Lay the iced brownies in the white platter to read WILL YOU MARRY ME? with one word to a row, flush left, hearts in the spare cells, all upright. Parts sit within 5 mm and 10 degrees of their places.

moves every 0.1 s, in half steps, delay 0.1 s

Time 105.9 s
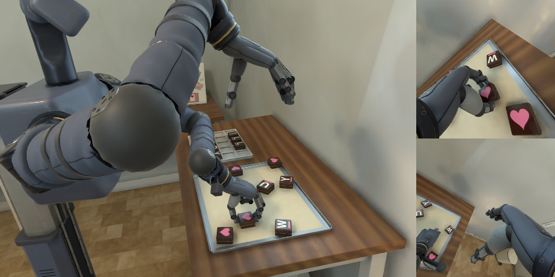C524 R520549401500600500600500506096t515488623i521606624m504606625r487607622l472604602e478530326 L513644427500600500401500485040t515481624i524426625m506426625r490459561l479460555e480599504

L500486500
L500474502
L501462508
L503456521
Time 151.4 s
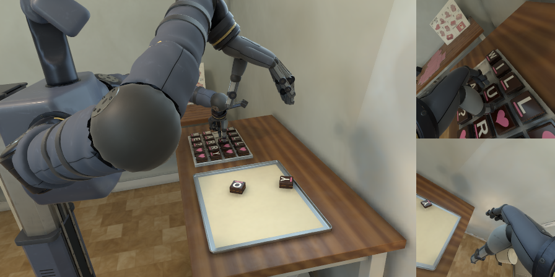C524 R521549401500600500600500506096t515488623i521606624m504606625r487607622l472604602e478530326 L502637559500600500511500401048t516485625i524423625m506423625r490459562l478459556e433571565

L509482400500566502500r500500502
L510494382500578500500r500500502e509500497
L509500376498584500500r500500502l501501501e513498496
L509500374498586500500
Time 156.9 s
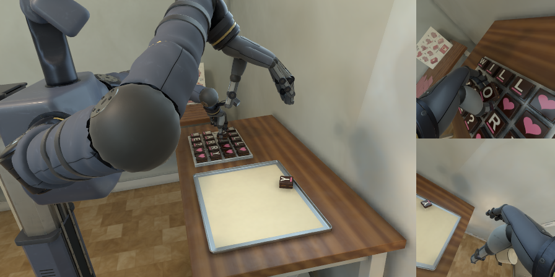C524 R520549401500600500600500506096t515488623i521606624m504606625r487607622l472604602e478530326 L501632559500600500482500402038t515480624i524428625m507427625r490459561l478460555e425566568

L493508580500452500500
L495506552500470500500
L497504528502484500500
L500500510502492500500
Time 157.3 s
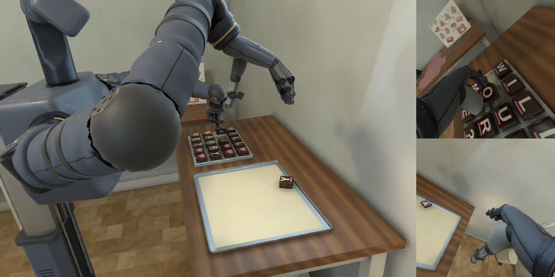C524 R520549402500600500600500506096t515488623i521606624m504606625r487607622l472604602e478530326 L500634574500600499513499401038t515480624i524428625m507427625r490459561l478460555e426567568

hold
hold
L500500500
L498502500
L498516500t501496500i500501501
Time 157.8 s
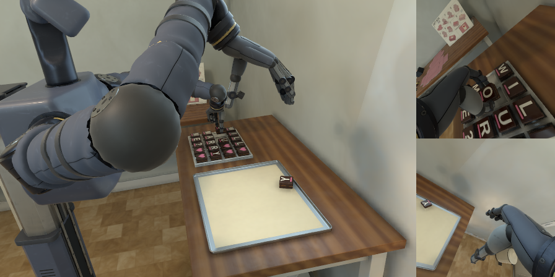C524 R520549401500600500600500506096t515488623i521606624m504606625r487607622l472604602e478530326 L500634575500600500516500401038t515480624i524428625m507427625r490459561l478460555e427567567

L500532500500498500500e511500498
L500540500e515502496
L502536500t500497500e507510497
L500526500t500499500i500501500m500501500e502508498
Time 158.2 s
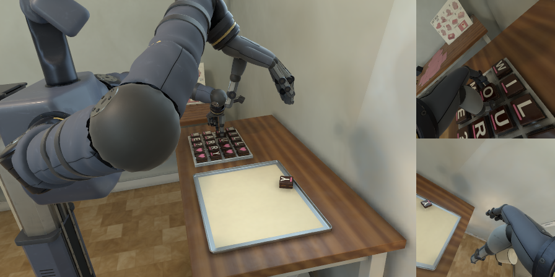C524 R520549401500600500600500506096t515488623i521606624m504606625r487607622l472604602e478530326 L500640575500600500516500401038t516479624i524427626m507427625r490459561l478460555e429568567

L500512500t500501500i500499500m500499500
L500502500t500502500i500497500m500498500
Lt500503500m500497500
Li500497500
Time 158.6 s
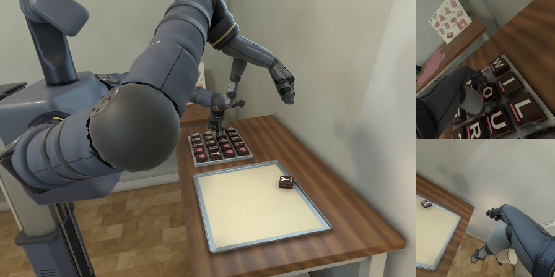C524 R520549401500600500600500506096t515488623i521606624m504606625r487607622l472604602e478530326 L500643575500600500516500401040t516481624i524426626m507426625r490459561l478460555e429569567

hold
hold
L500490500
L500478500i500498500
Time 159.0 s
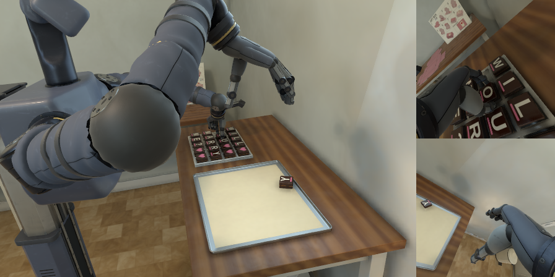C524 R520549401500600500600500506096t515488623i521606624m504606625r487607622l472604602e478530326 L500643575500600500516500401044t516483624i524424626m507424625r490459561l478460555e429569567

L503468494i500499500r500500502l500500502
L507464483500502500500t500503500i500497500m500496500
L519464459500506500500t500504500i500497500r500501503l501501503
L531472434500508500500m500496500r500501503
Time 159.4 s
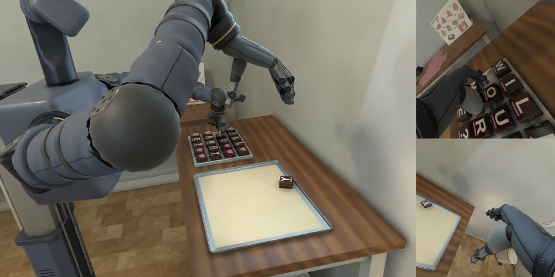C524 R520549401500600500600500506096t515488623i521606624m504606625r487607622l472604602e478530326 L501636573500600500515500401048t516484624i524421626m507422625r490459563l478460557e429568567

L543484412500510500500r500500502l500500501
L552494397500514500500t499501500r500500502l500500501
L555498390500514500500
L554500387500514500500e580518459
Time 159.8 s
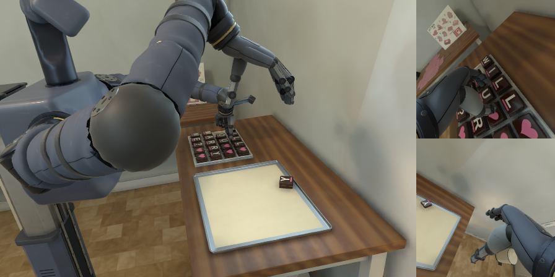C524 R520549401500600500600500506096t515488623i521606624m504606625r487607622l472604602e478530326 L511633553500600500506500400053t515487624i524420626m507419625r490460566l478461559e439571563

L553500389500514500500e579512455
L553500389500514500500
L553500389500514500500
L553500389500514500500
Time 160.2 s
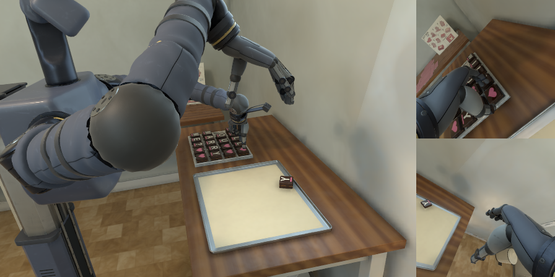C524 R520549401500600500600500506096t515488623i521606624m504606625r487607622l472604602e478530326 L523633528500600500496500400053t515487624i524420626m507419625r490460566l479461559e457575553

L553500389500514500500e571512427
L553500389498514500500e572490423
L553502389498514500500e567486418
L553502389500514498500e560496411
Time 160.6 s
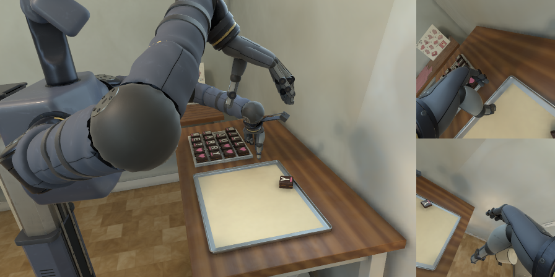C524 R520549401500600500600500506096t515488623i521606624m504606625r487607622l472604602e478530326 L536633504500600500485500401053t515487624i524420626m507419625r490460566l479461559e474577537

L553506391500514498500e550504407
L550510397500514500500e543508404
L541510412500510500500e533504412
L532510430498508500500
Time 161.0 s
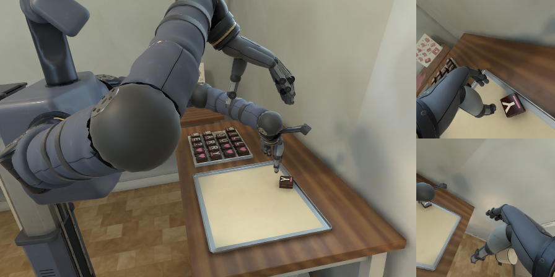C524 R521549401500600500600500506096t515488623i521606624m504606625r487607622l472604602e478530326 L547635481499600501475500403053t515487624i524420626m507419625r490460566l479461559e486577517

L522508455498506498500
L512506476500504498500
L504504490
L500502498
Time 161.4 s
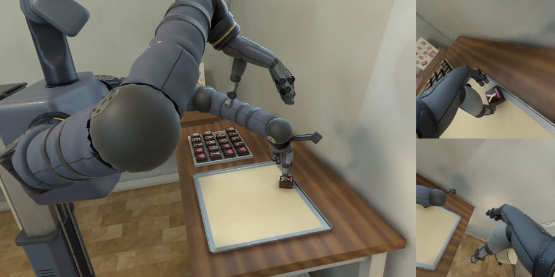C524 R520549401500600500600500506096t515488623i521606624m504606625r487607622l472604602e478530326 L552637472500600500472500404053t515487624i524420626m507419625r490460566l479461559e489577505

hold
hold
L500512500
L500524500t500497500i500503500m500504500
L498528500t500496500i500502500m500502500r500500499
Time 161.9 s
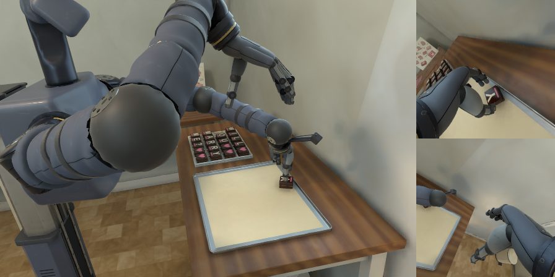C524 R520549401500600500600500506096t515488623i521606624m504606625r487607622l472604602e478530326 L552638472500600500471500404053t515487624i524420626m507419625r490460566l479461559e489578505

L498526500i500503500m500503500r499500500
L500520500t500495500i500506500m500505500
L500512500
Lt500496500i500506500m500505500
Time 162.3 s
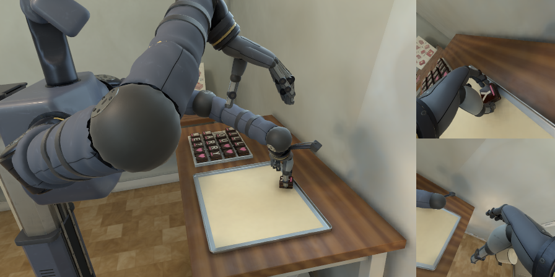C524 R520549401500600500600500506096t515488623i521606624m504606625r487607622l472604602e478530326 L552643472500600500471500404044t515483624i524424626m507423625r490460566l479461559e488581503

L500502500t500499500i500502500m499500500r501500500
Lt500496499i500502499m500501499r501500498l501500499
L500504500r500500497l501500497
Lt501494499i500503499m500502500r500500497
Lt501495500r500500497
